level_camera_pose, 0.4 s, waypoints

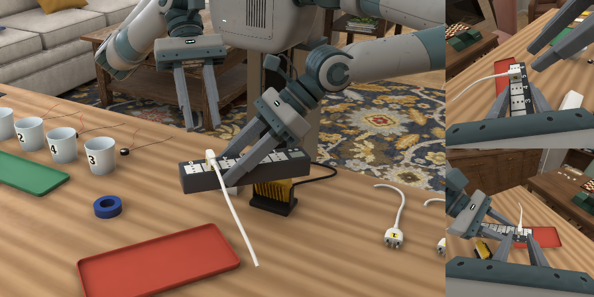R -41 384 804, 18 71 -68, -97 0 -25, 38. L -2 463 768, -71 68 -19, -26 0 97, 50. Camera 605, -1 48 88, 100 1 0
R490596451518571432403500475038 L500616442429568481474500597050

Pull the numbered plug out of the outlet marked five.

R492604443518570431403500475030 L500616442429568481474500597039
